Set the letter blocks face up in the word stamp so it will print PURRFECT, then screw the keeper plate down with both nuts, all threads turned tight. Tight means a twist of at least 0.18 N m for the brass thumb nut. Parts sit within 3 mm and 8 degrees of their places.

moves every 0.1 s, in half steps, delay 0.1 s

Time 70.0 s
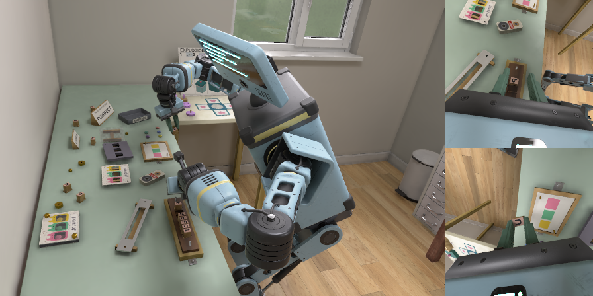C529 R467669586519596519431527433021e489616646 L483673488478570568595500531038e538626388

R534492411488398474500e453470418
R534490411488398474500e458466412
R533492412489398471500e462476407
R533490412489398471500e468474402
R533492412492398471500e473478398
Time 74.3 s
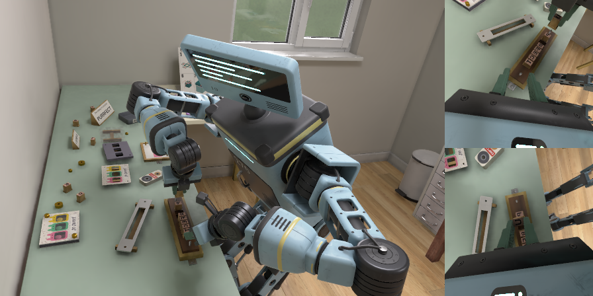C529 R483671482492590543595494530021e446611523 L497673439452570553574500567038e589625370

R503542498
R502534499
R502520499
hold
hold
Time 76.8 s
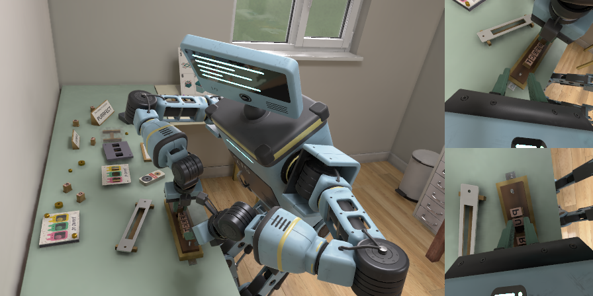C529 R484688482490594532595499531021e444619524 L497673439452570553574500567038e589625370

hold
R500500500500500500517
hold
hold
hold
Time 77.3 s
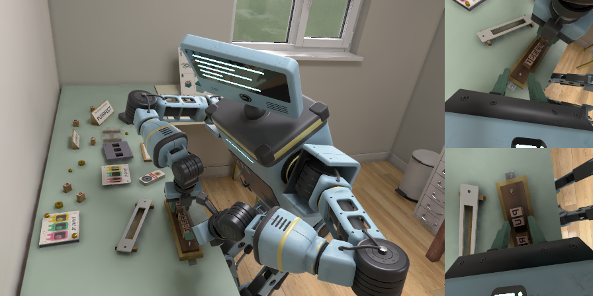C529 R484688482490594532595499531038e444619524 L497673439452570553574500567038e589625370

R498496501498502501500
R492480503497512507500
R481464504497526512500
R461470508493550525500
R445484513487570537500e496464528
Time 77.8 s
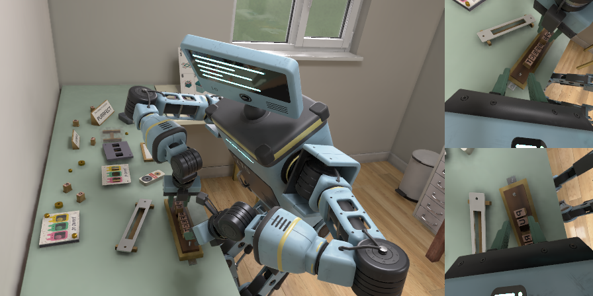C529 R481683483488594531598507517038e443616526 L497673439452570553574500567038e589625370

R437494516483582542500e495466531
R437496516479586542500e497470530
R437500516476588542500e497474530
R437500516473586542500
R435500515472586540500
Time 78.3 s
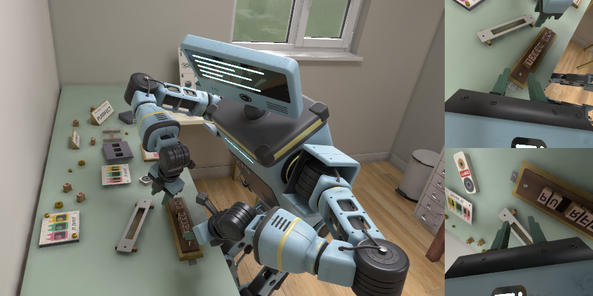C529 R465682487475593528572537441038e442608534 L497673439452570553574500567038e589625370

R436500514471584541500
R437498516468584541500
R437498516465586540500e496490528
R437500516464584539500e496490528
R437500516463582537500e496494525
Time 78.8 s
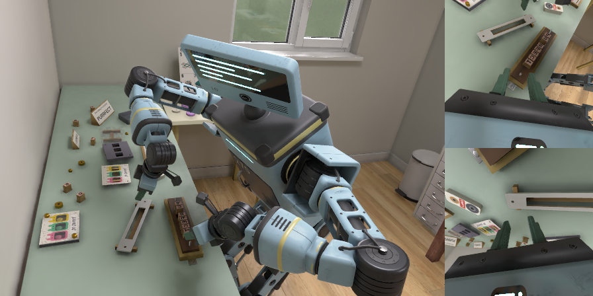C529 R447682491463589526493525403038e441605542 L497673439452570553574500567038e589625370

R437498516460582537500e496498525
R437498516460582537500
R437500516459580535500
R437500516456580534500
R439500517454580536500
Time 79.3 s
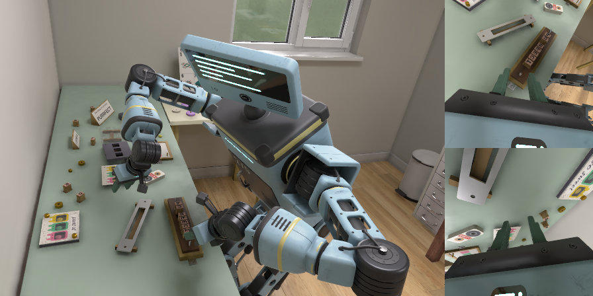C529 R430682495454585525426479436038e439605549 L497673439452570553574500567038e589625370

R439498517454580536500
R437500519453580534500e495508521
R439500517453578534500e496508518
R439498517453576534500
R439500517453576534500
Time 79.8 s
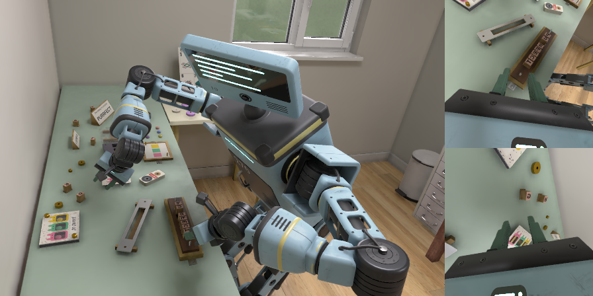C529 R413682499447580527420442516038e437608555 L497673439452570553574500567038e589625370

R439500517451576535500
R440498516451574535500
R440498516450574536500
R439500517449574535500e495522511
R439500517447574536500e496518505
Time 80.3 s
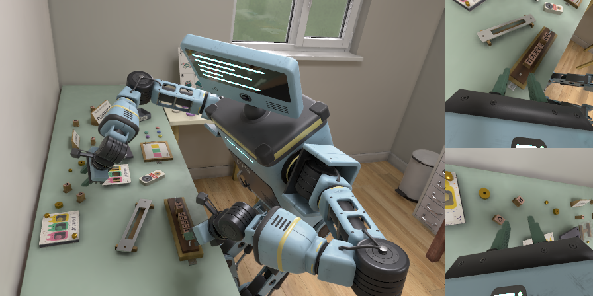C529 R397682504443576531476449582038e435615559 L497673439452570553574500567038e589625370

R439498517448572538500
R443500517451566538500
R447508516455560533500
R461516511466544525500
R479524505481524514500
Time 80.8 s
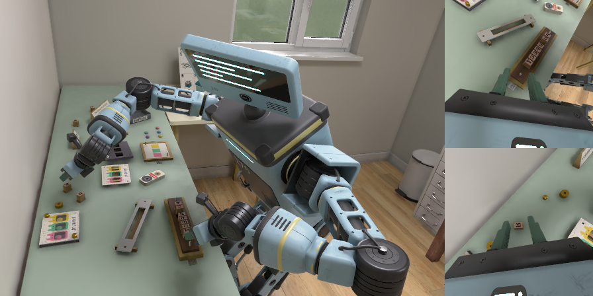C529 R381682508440572534542493590038e434621561 L497673439452570553574500567038e589625370

R493520500490510507500
hold
R500500500
hold
R500502500
R500512500
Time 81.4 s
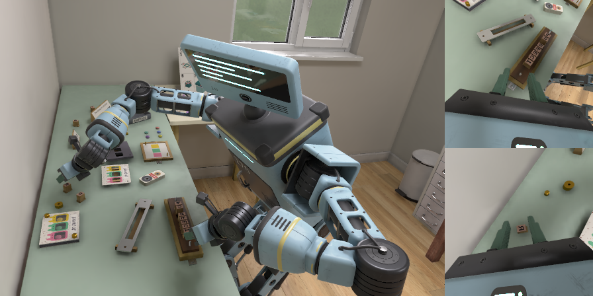C529 R379686508439571534549501587038e434624561 L497673439452570553574500567038e589625370

R500524500502502499500
R500528500
R500526500500500500478
R500518500
R500508500
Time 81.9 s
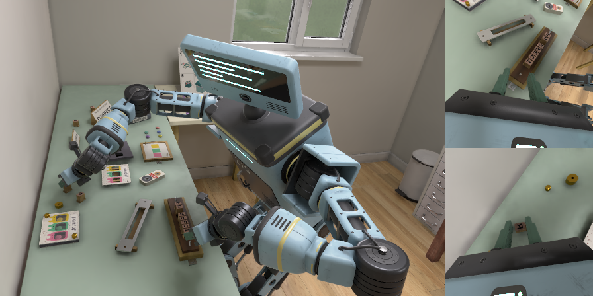C529 R379691508439571535550500587028e434627559 L497673439452570553574500567038e589625370

hold
R500506500500500500500
R500506500500500500494
hold
R500500500
R500478500
R506450498499496498500e502466513
R534428485497476492500
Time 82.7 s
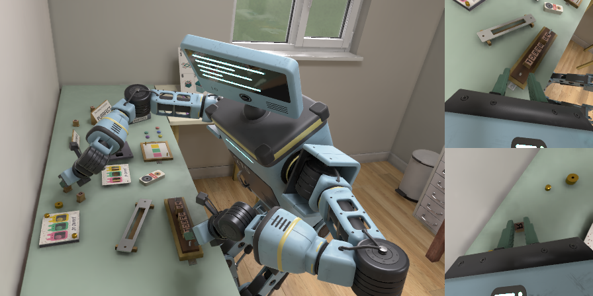C529 R379691508439571535550500587020e434627560 L497673439452570553574500567038e589625370

R567428473498454487500
R593452465497436485500
R608480459496426488500
R615494454496420495500e511490563
R621498452497418500500e512490553
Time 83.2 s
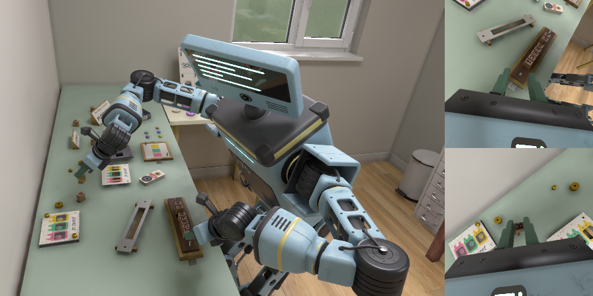C529 R398676501437577505507500600020e436617574 L497673439452570553574500567038e589625370

R625498454500416503500e512492543
R628496454504418502500
R630498455507416500500
R633498455509416499500e504486502
R634498460511416495500
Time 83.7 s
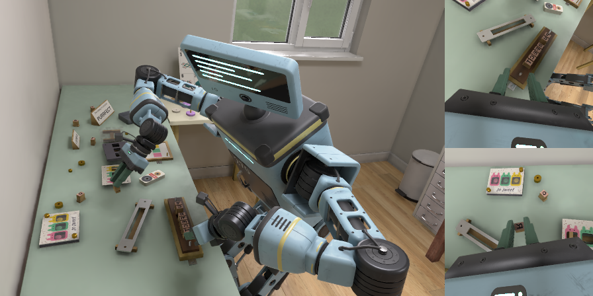C529 R431675490450577461436498577020e438615584 L497673439452570553574500567038e589626370

R633498463510416490500
R632500464506418488500e497488482
R630498465502418486500e498486470
R626498466495420486500e493498473
R614500469488426487500e493508470
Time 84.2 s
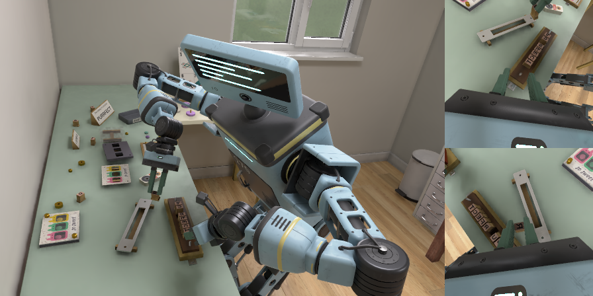C529 R467674480494582444401501512020e438611579 L497673439452570553574500567038e589625370

R584510479487446489500
R551518488491468494500
R525516494
R508506497499496498500
hold
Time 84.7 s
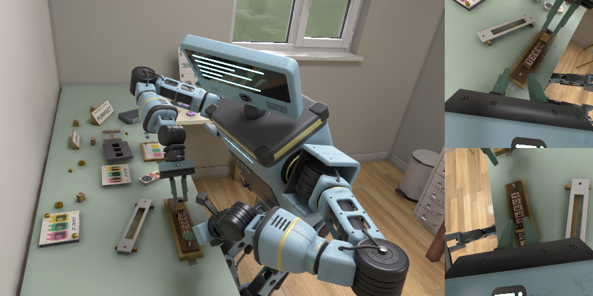C529 R486676476524577441405507470020e436614573 L497673439452570553574500567038e589625370

hold
R501512502
R502522503500500503500
R502530503
R501532502
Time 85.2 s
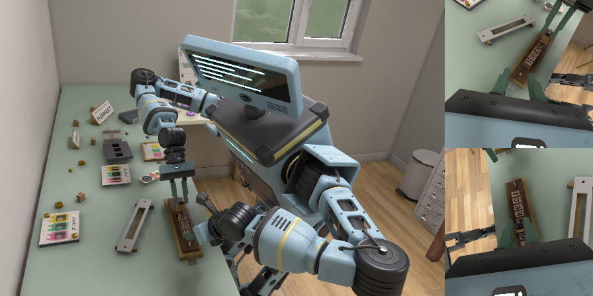C529 R486679476524577441405507470020e436616573 L497673439452570553574500567038e589625370

R498526501
R499518498
R498510497
R497504492e500494490
R496504495498500501500
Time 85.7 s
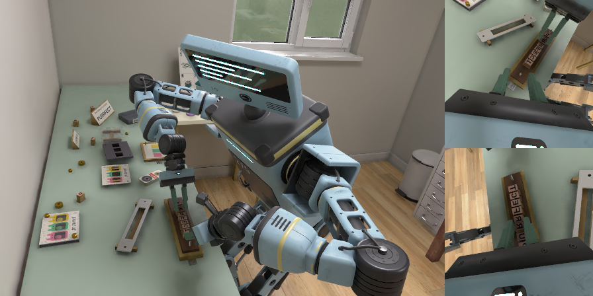C529 R486685476524577441405506470020e435621572 L497673439452570553574500567038e589625370

R498508497494500502500
R501506504487500502500
R503504508482500506500
R503504508486500505500
hold
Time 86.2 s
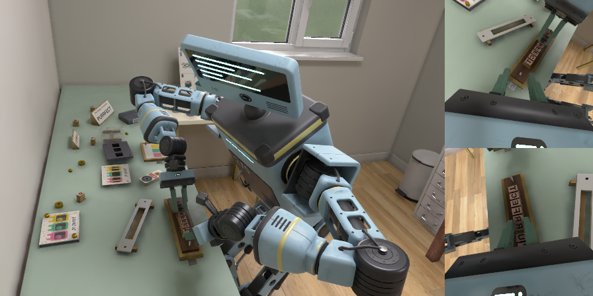C529 R486686476522572434405501469020e435626575 L497673439452570553574500567038e589625370

hold
hold
R501502502502500499517
hold
hold
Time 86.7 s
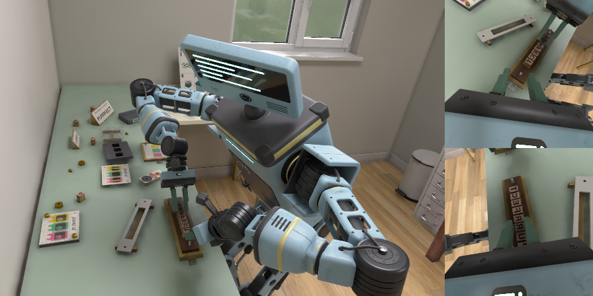C529 R486686476522570432405500469030e435628577 L497673439452570553574500567038e589625370

hold
R490490500502496503500 L494502505497502500522
R474474502503492508500 L484504512490506500500
R451472504508488514500 L473506517483510497500
R426486507511480522503e516414501 L466508522480512497500
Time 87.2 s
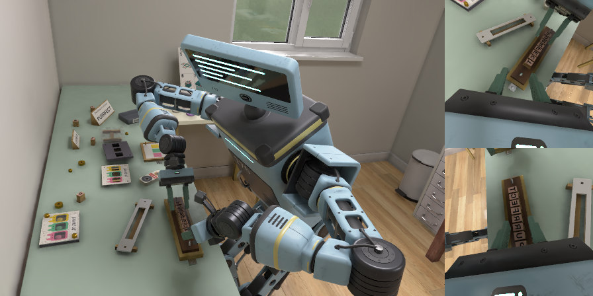C529 R484683477522572434406498467037e436623578 L496673440453571552575502566053e585624370

R407498508513476525500 L462510525478514496500
R397500508514474527500e506484508 L456510527475516496500
R393502509516470528500e497522510 L449510532474520494500
R388506512517464527500 L444512536470524492500
R376506513520460528500 L439514539469526491500
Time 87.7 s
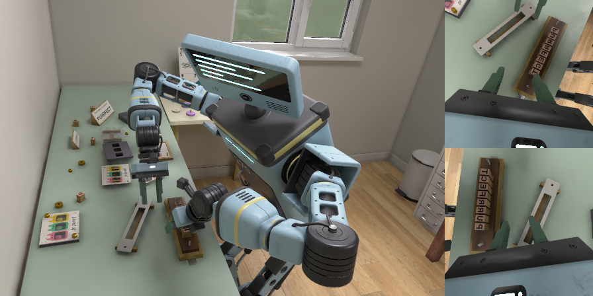C529 R459682478517583447418482446040e438613580 L485676447463583541584512553060e561617373

R365502511521458529500 L435514543466528490500e373462570
R365504511523456528500 L433514544467530489500
R363502513524454527500 L433512544468532486500
R363504513525454524500 L435514543469532485500
R368502512524454522500e495504425 L439514542472532486500
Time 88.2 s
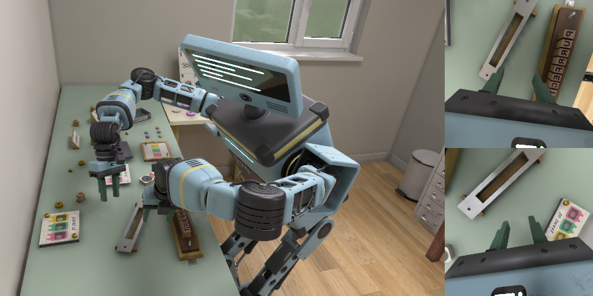C529 R424683481511595470450480416040e436615571 L467679458482596521596513523060e528610392

R378502512523458518500 L445514537478528486500
R384500510522460516500 L452514530481524487500
R400510508519466513500 L464518521486518491500
R416520507517472510500 L476526518490512493500
R435528505516476508500 L482528513492508496500
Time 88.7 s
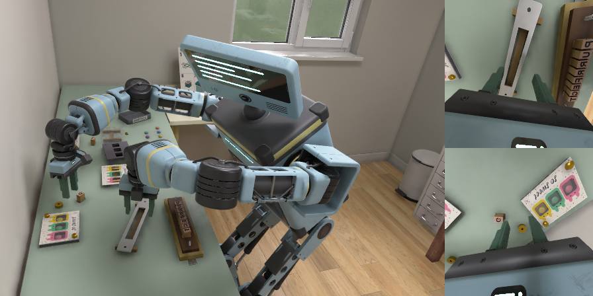C529 R394683484505599490485491402040e435620550 L454683467497600505600503499060e509613414

R461538504509486506500 L489526505496504498500
R482540503504494505500 L496520501
R494526502 L500510500
R499508498
hold
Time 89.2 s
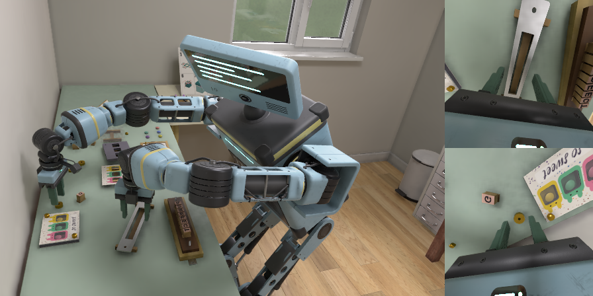C529 R383692485501600499499499400040e437627538 L451689469501600500600500494060e506616419

hold
hold
L497512500
L497524500
L498526501499500498500
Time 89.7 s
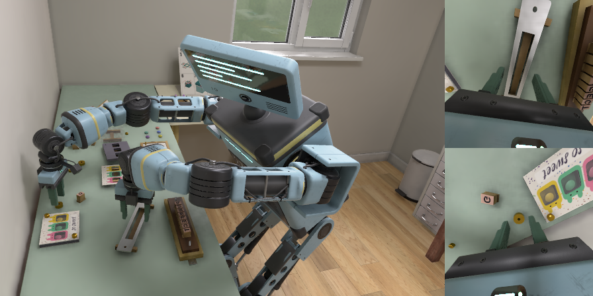C529 R383692485500600499499499400040e437627538 L450691469500600500600500494060e506617419

L500522500
L500514500
L500508500500500500477
hold
hold
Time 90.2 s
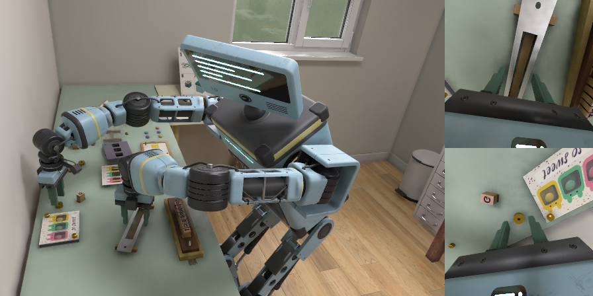C529 R383692485500600499499499400040e437627538 L450695469501600500600499494048e505620419

hold
L500496500e501490502
L502478499501500502492
L508456501501498502500
L534442503503490508500
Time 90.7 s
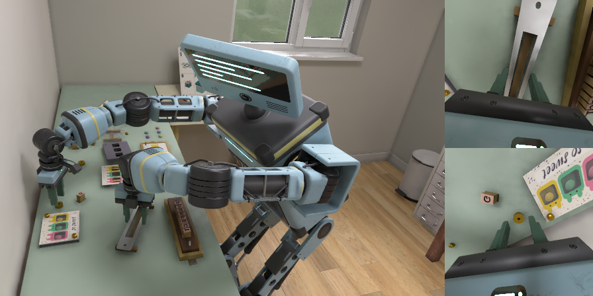C529 R382692485500600499499499400040e437627538 L451692469500600500600500494043e505618419

L562440504507480513500
L592458505509470506500
L611480506508466494500e543460454
L615492508504468478500e529474472
L608496506500470466500e515486487
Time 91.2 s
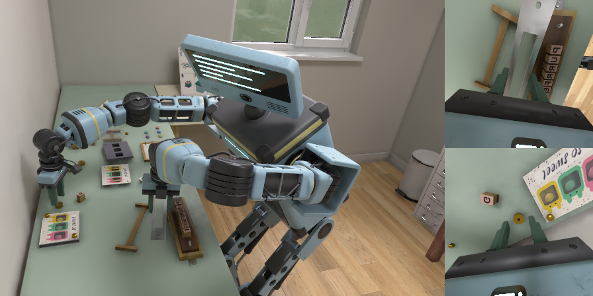C529 R383692485500600499499499400040e437627538 L472682470497600505599502517043e515606408

L580504504498478467500
L551510502498488477500
L526510501499494488500
L507504500499498496500
hold
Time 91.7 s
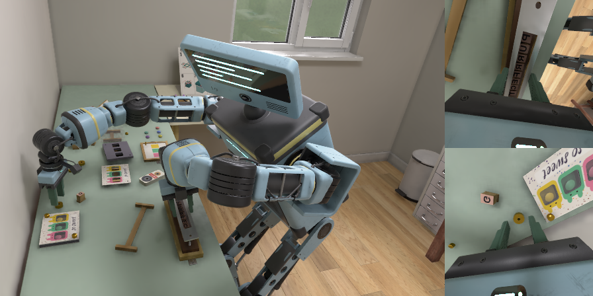C529 R382692485500600499499499400040e437627538 L488683471516599505594483531043e517605406

hold
R500512500500494500500 L497506502
R500526500500490500500 L495514504502500499500
R500530500 L497514502
R499524498 L500510500
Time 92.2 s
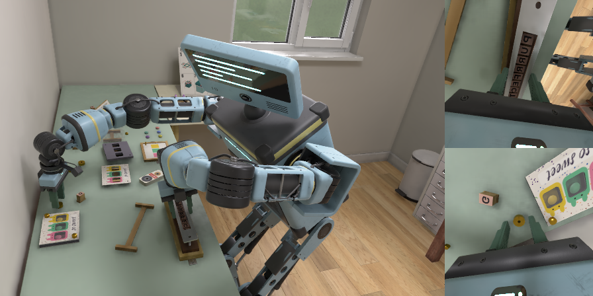C529 R383696485501600499504499400040e437629538 L487685471518598505593482531043e516606406

R500516500 L503506500
R500508500500500500478 L506504501
L503502500498500501500
R500500500 L500504500498500504500
L498506501497500512500
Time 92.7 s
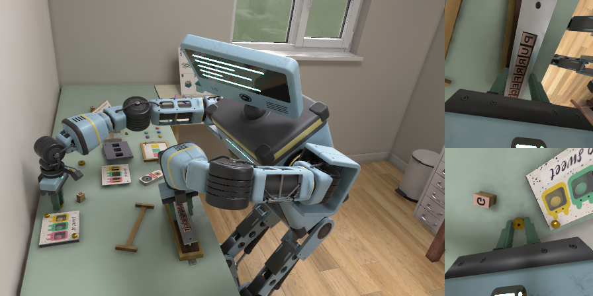C529 R382698485500600499504499400023e438631537 L488686471517598505594483531043e515607406

L497508500494500519500
R500500500500500500495 L499508498492500520500
L500510500495500516500
L500506500497500510500
hold
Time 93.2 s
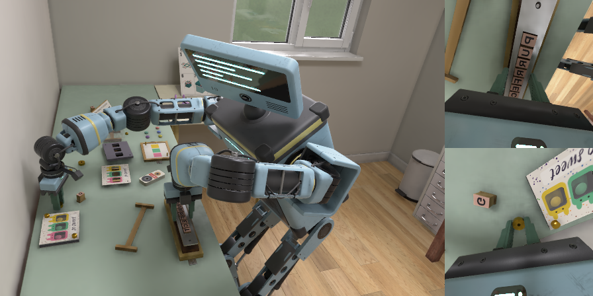C529 R382698485500600499504499400023e438631537 L487689471502600500595498531043e516604407

hold
L500508500
L500514500
L500514500
L500510500500500500514e496502505
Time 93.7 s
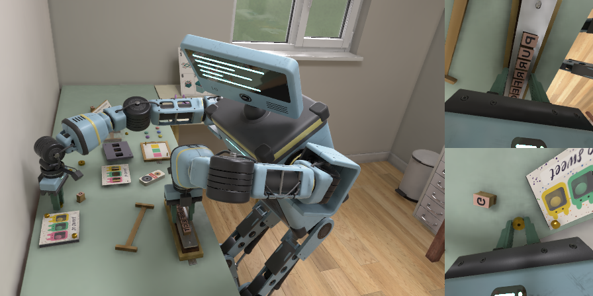C529 R382698485500600499504499400023e438631537 L487691471501600499595499531043e516604408

Le500496503
hold
hold
R500496500 L500496500
R500476500 L499476498
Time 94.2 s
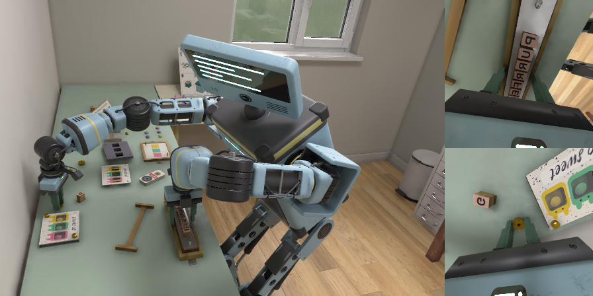C529 R382698485500600499504499400023e437631537 L487692471502600499595499531057e515604408

R506450498500498500500 L499454491500498500483
R532432489500486500500 L496448454500496500500
R562426477500472500500 L493454411500492500500
R591446466502460499500e499442536 L490466384501488502500e575490426
R611472459502450499500e502454523 L488476375500486500500e577494432
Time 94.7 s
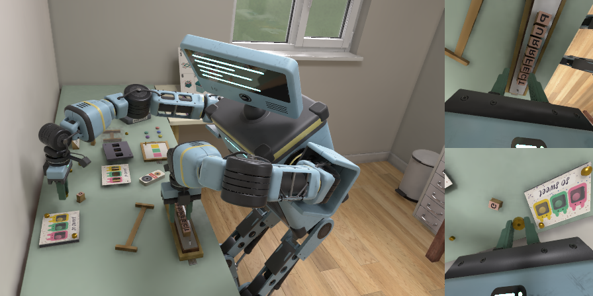C529 R391684481500600499518499402023e437621543 L486680458501600500594499535040e524600400

R620486458502446499500 L489482372500486500500
R620490458500446497500 L487482373498488501500
R622490456499446498500 L486480372498488501500
R620490455499446498500 L487482373499488498500
R620490455500446497500 L489484379499488498500e549510472
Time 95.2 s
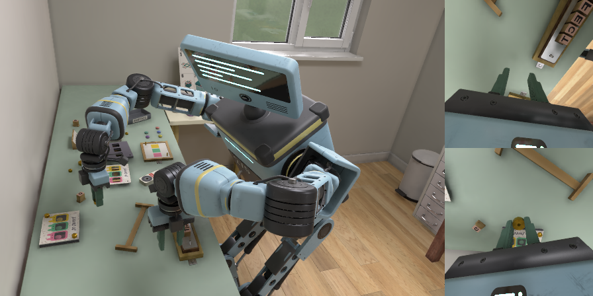C529 R424680470500600500563500422023e437613546 L483675424500600501589499547040e544602384

R619492456502448499500 L491488393498488501500e540504481
R620492458500448500500 L494500423498492501500
R620490458499446498500e521482450 L496514456498496501500
R619490456499446498500 L497514482
R619490456499448498500 L498506494
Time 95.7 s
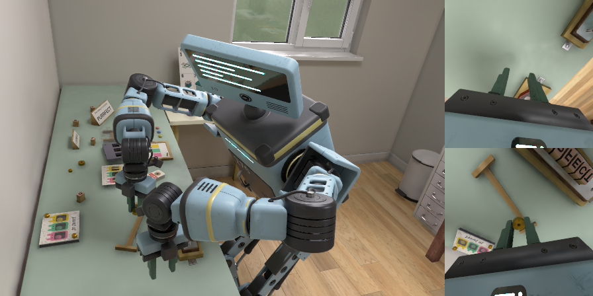C529 R453677460500600500591500458023e441609535 L481674404500600501585500553040e553605379

R620490458502448499500 L500500500500498500500
R620490458502446499500
R614494459500448500500 L500500500500500500500
R600498464499454498500e541498441
R573508474499468498500
